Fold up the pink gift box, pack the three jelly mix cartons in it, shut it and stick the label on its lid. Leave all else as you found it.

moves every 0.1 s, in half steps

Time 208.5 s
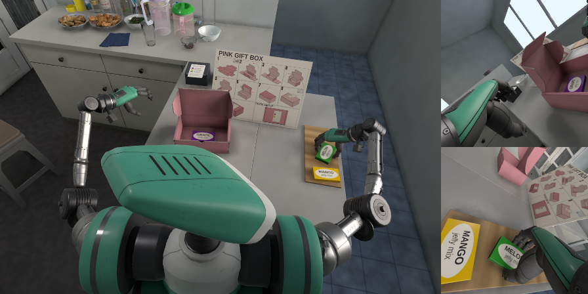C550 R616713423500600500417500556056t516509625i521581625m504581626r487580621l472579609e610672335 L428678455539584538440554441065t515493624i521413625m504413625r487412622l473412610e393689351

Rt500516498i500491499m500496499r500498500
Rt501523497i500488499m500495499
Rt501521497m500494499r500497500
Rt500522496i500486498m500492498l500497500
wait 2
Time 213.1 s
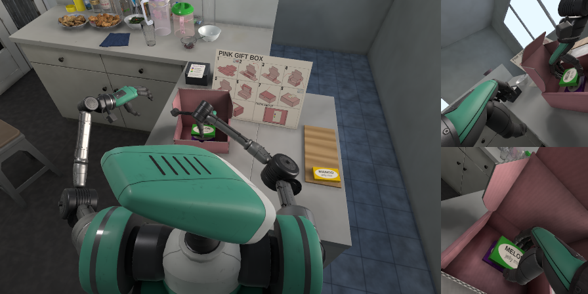C550 R486704445500600500506500600052t515511624i521579625m504579625r488579621l473575609e552673369 L428678455539584538440554441065t515493624i521413625m504413625r487412622l473412610e393689351

R502536502e506512498
R500528498t500517498i500490499m501495499r500498500e506506498
R500514498t500506500i500497500m500498500r500499500
Rt500499500i500501500m500501500r500501500l500501500
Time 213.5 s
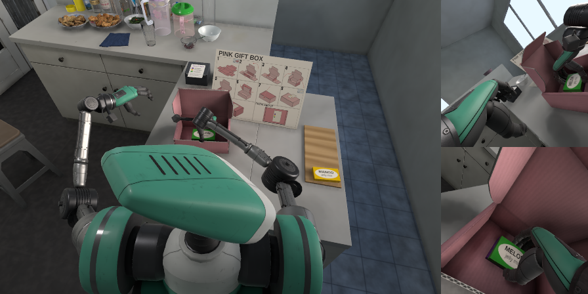C550 R486710445500600500506500600053t515511624i521579625m504579625r488580621l473575609e553675368 L428678455539584538440554441065t515493624i521413625m504413625r487412622l473412610e393689351

Rt500499500i500501500r500501500l500502500
Rt500499500i500502500m500502500r500502500l500503500
Rt500498500i500502500m500503500r500503500l500503500
Rt500495500i500506500m500506500r500506500l500507500
Rt500492500i500510500m500510500r500510500l500514499
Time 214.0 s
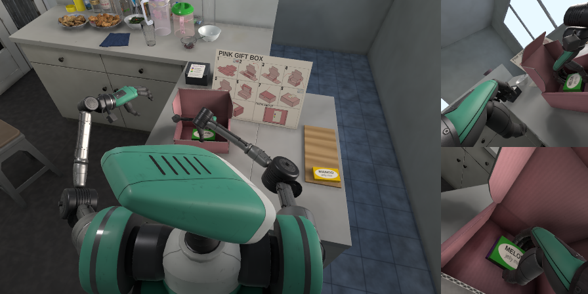C550 R486711445500600500506500600061t515507625i521583625m504584625r488584621l473580609e553675368 L428678455539584538440554441065t515493624i521413625m504413625r487412622l473412610e393689351

R500498500t500494500m500508500l500513499
Rt500497500
Rl500502499
hold
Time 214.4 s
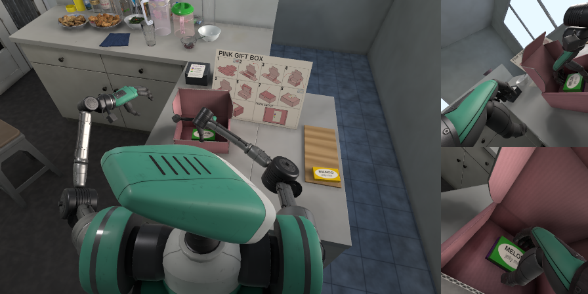C550 R486710445500600500506500600074t515502625i521591625m504591625r488591621l473591609e553675368 L428678455539584538440554441065t515493624i521413625m504413625r487412622l473412610e393689351

hold
Rt500501500
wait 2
R500494500
R500468496
